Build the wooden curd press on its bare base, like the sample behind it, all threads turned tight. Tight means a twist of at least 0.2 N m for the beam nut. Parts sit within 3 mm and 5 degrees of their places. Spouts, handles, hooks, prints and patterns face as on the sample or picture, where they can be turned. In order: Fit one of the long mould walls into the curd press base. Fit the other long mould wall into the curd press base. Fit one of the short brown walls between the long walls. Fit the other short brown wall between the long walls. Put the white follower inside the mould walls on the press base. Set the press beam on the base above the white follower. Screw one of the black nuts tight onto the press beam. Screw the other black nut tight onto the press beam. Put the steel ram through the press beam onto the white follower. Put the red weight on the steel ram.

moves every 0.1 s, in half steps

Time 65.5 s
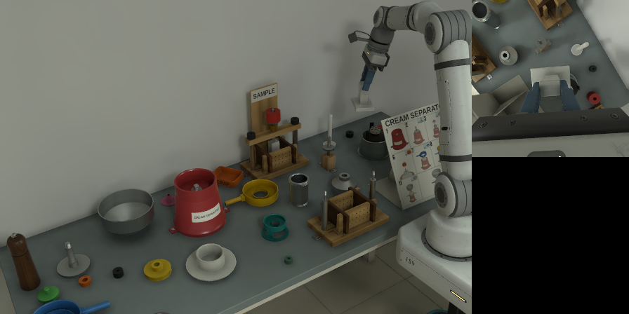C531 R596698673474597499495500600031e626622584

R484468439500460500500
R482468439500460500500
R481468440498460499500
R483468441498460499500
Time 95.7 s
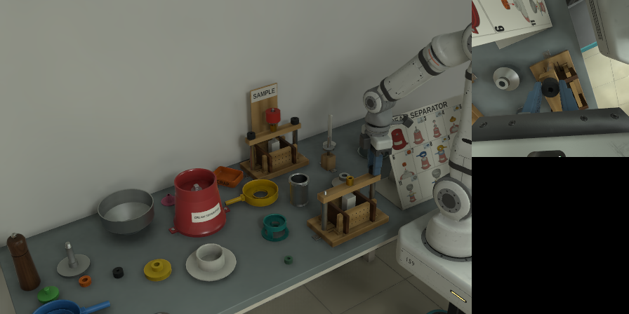C531 R590731597500600500520500402027e633612540

R500504500500614500500
R500504500500614500500
R500504500500606500510
R500504500500568500500
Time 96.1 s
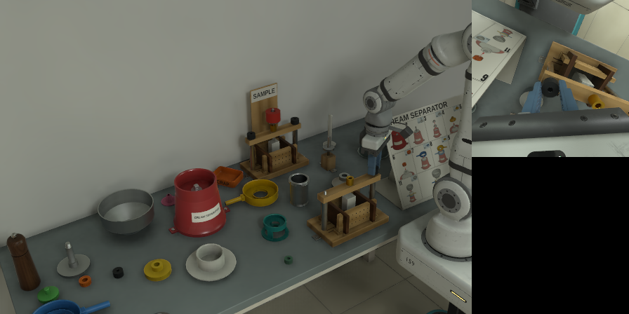C531 R590731597500600500440500420027e633612540

R500504500500518500500
R500502500500458500500
R500498500500412500500
R500498500500388500500
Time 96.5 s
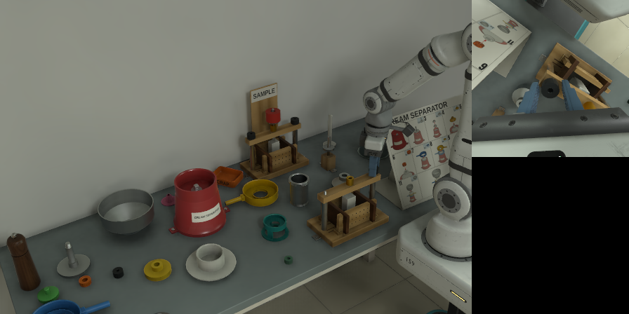C531 R590731597500600500462500407037e633612540

R500500500500382500500
R500500500500382500500
R500498500500382500500
R500498500500382500500
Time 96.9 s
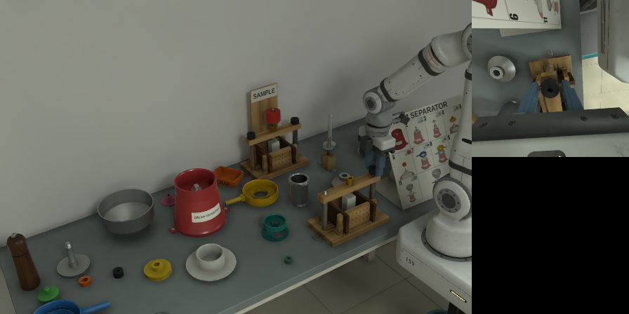C531 R590731597500600500552500415037e633612540

R499498502500382500500
R500500500500382500500
R500500500500382500500
R500500500500382500500
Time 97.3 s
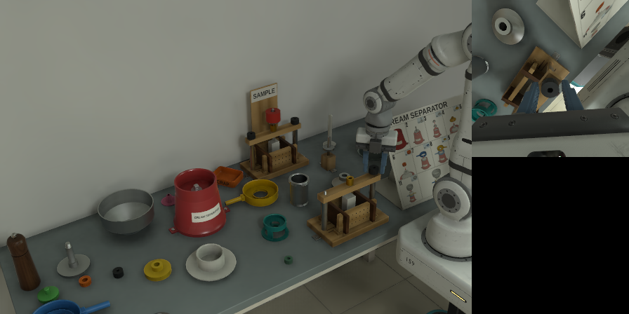C531 R590731597500600500598500481037e633612540

R500498500500382500500
R500498500500382500500
R500500500500382500500
R500500500500382500500
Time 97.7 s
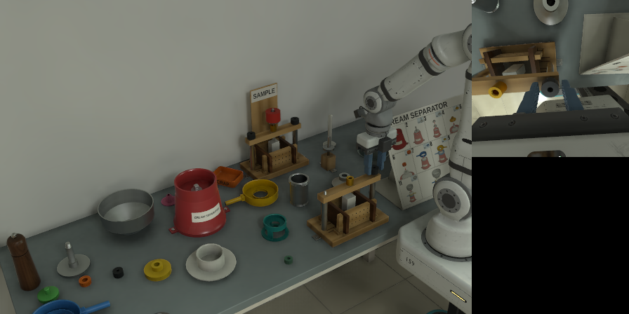C531 R590731597499600500580501559037e634612540

R500500500500382500500
R500498500500382500500
R500498500500382500500
R500500500500382500500
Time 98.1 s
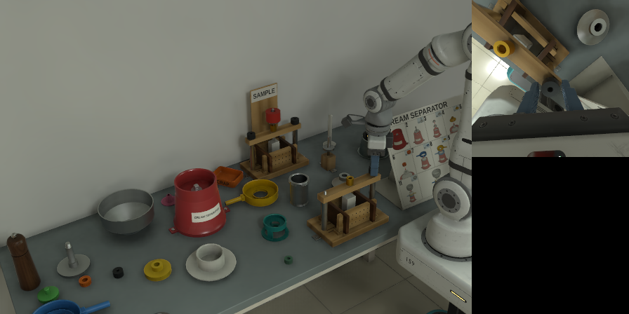C531 R590730597499600500521501598037e633612540

R500500500502382501500
R500500500502382501500
R500498500500382500500
R500498500500382500500
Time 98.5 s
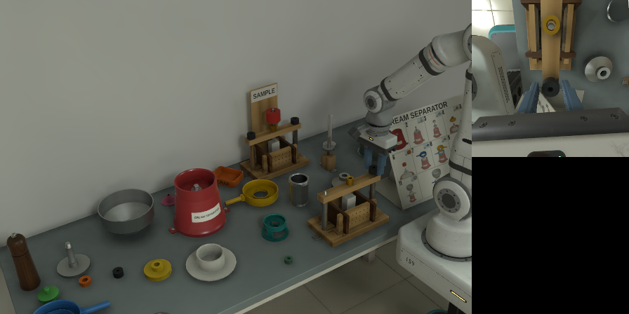C531 R590730597499600500442500581037e634612540

R500498500500382500494
R500500500500382500500
R500500500500382500500
R500500500500382500500
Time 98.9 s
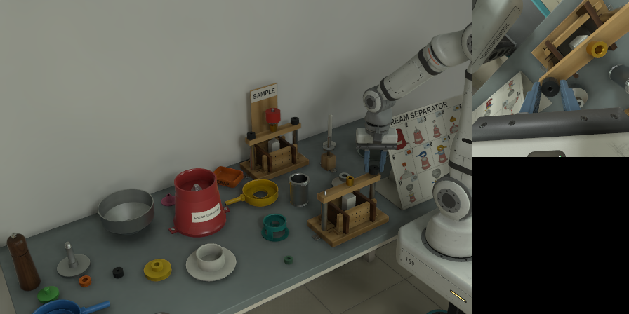C531 R590730598500600499400500502031e633612540

R500498500502388501500
R500498500502428501500
R500500500500470500500
hold
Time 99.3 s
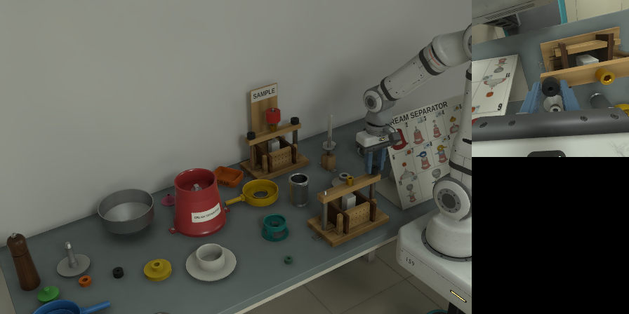C531 R590730597500600500408500460031e634612539

R500500500500500500490
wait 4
R500500500500500500492
hold
hold
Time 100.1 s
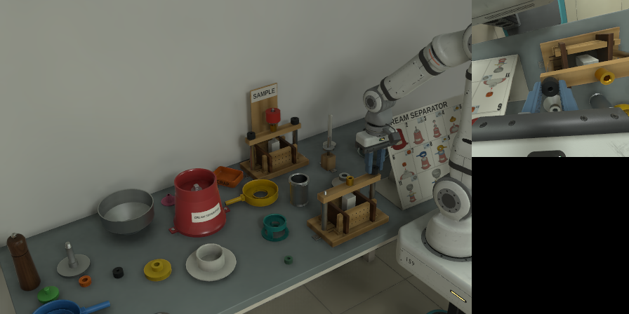C531 R590730597500600500409500460027e634612539

R500500500500546500500
R500500500500594500500
R500500500500618500500
R500500500500618500500
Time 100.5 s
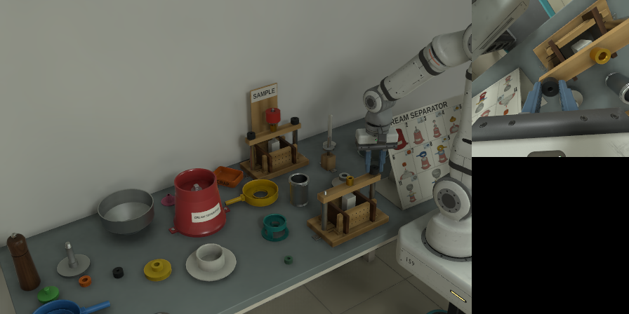C531 R590730597500600500401500510027e634612539

R500500500500618500500
R500500500500618500500
R500500500500618500500
R500500500500618500500
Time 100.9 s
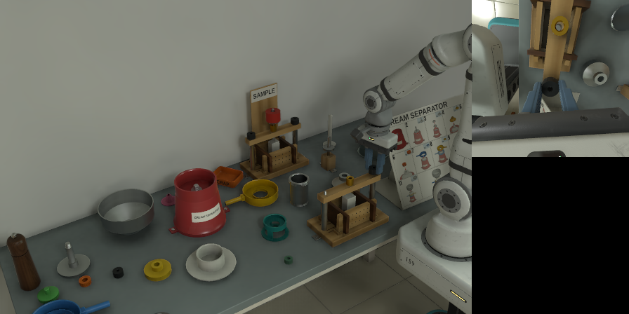C531 R590730597500600500432500574027e634612539

R500500500499620502500
R500500500499620502500
R500500500500618500500
R500500500500618500500
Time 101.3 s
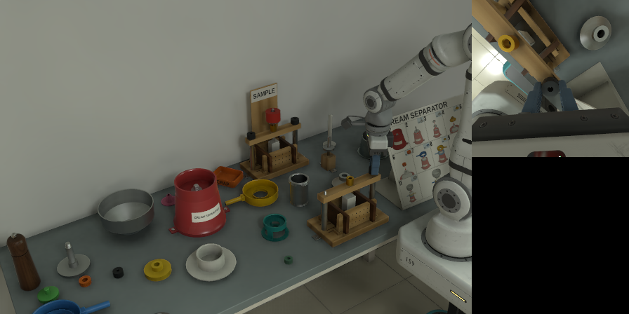C531 R590730597500600500519500598027e634612539

R500500500500618500500
R500500500500620500500
R500500500500618500500
R500500500500618500500
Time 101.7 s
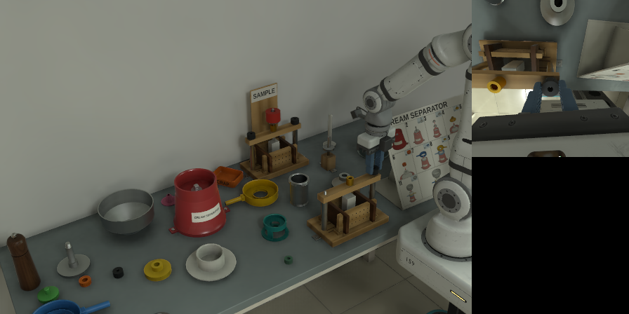C531 R590730597500600500586500552027e634612540

R500500500500618500500
R500500500500620500500
R500500500500620500500
R500500500500618500500
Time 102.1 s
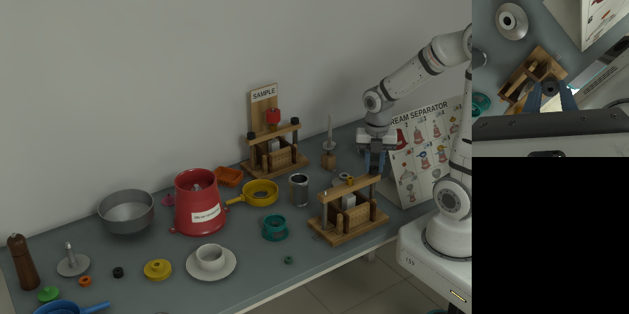C531 R590730597500600500596500471027e633612540

R500500500500618500500
R500500500500618500500
R500500500500620500500
R500500500500620500500
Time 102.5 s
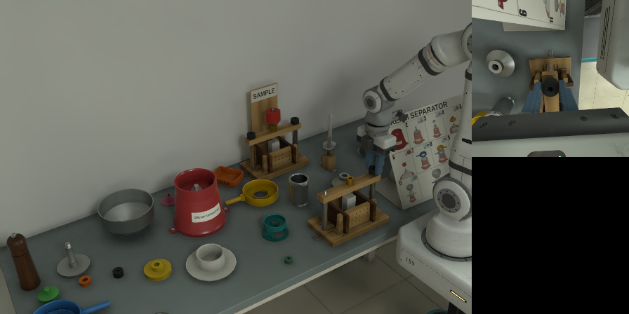C531 R590730597500600500543500410027e633612540

R500500500500618500500
R500500500500618500500
R500500500500618500500
R500500500500612500510
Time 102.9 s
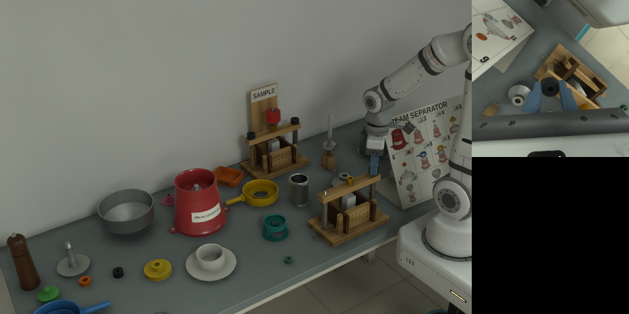C531 R590730597500600499462499407027e633612540

R500500500500570500500
R500500500500518500500
R500500500500456500500
R500500500500410500500
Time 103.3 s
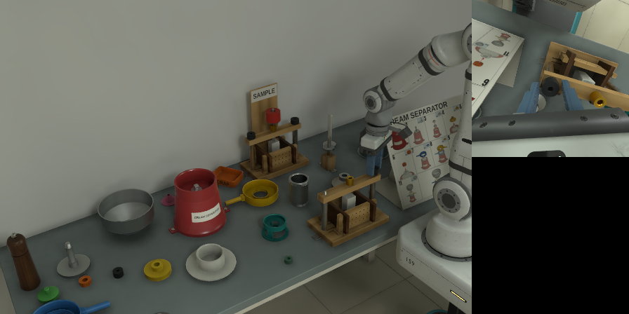C531 R590731597500600499445499416037e633612540

R500500500500388500500
R500500500500382500500
R500500500500382500500
R500498500500382500500
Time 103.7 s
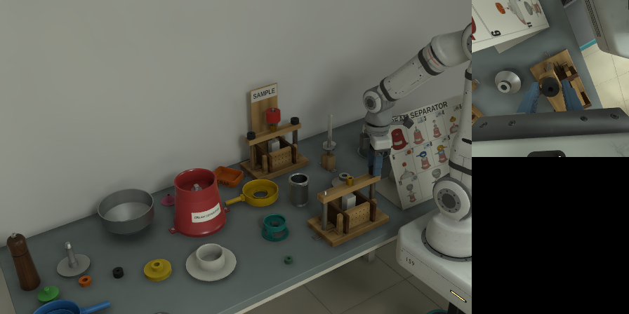C531 R590731597500600500523500403037e633612540

R500498500500382500500
R500500500500382500500
R500500500500382500500
R500500500500382500500
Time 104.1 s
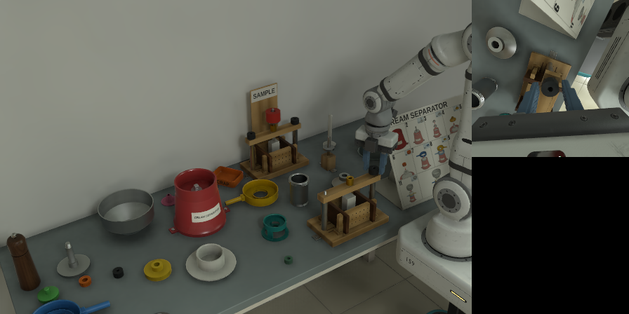C531 R590730597500600500587500451037e633612540

R500500500500382500500
R500500500500382500500
R500500500500382500500
R500500500500382500500
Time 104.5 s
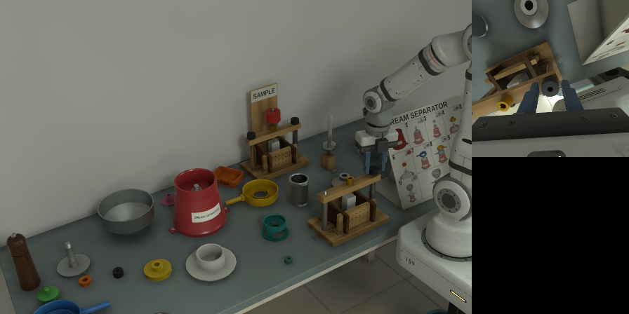C531 R590730597500600500595500531037e634612540

R500500500500382500500
R500500500500382500500
R500500500500382500500
R500500500500382500500
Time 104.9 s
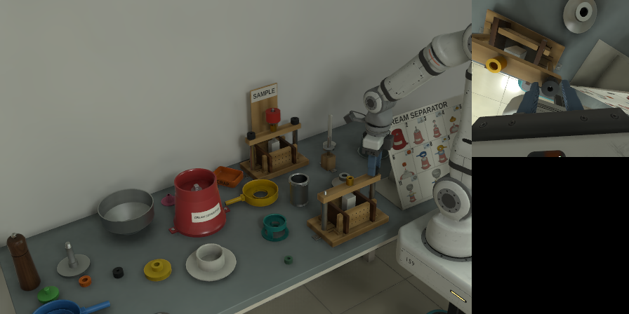C531 R590731597499600500541500591037e634612540

R500500500500382500500
R500498500500382500500
R500498500500382500500
R500500500500382500500
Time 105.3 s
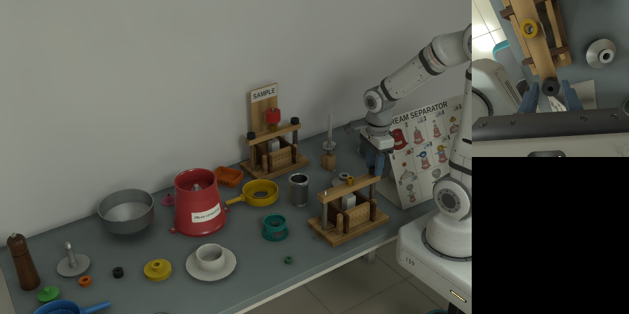C531 R590730597499600500460500592037e634612540

R500500500500382500500
R500500500500382500494
R500500500500382500500
R500500500500382500500
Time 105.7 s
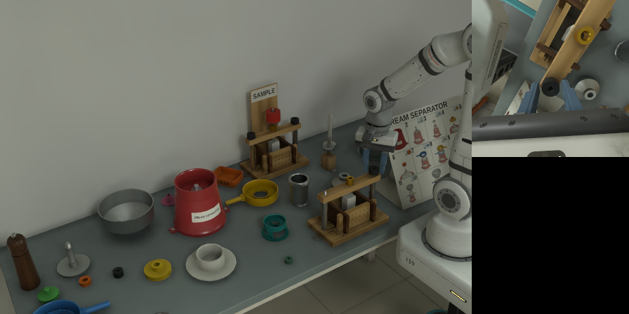C531 R590730597500600499409500542037e633612540

R500500500502382501500
R500500500502388501500
R500500500500428500500
R500500500500470500500
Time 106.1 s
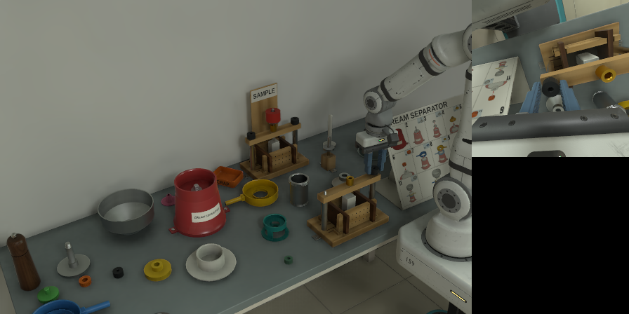C531 R590731597500600500407500462031e634612540

hold
R500498500500500500490
hold
hold
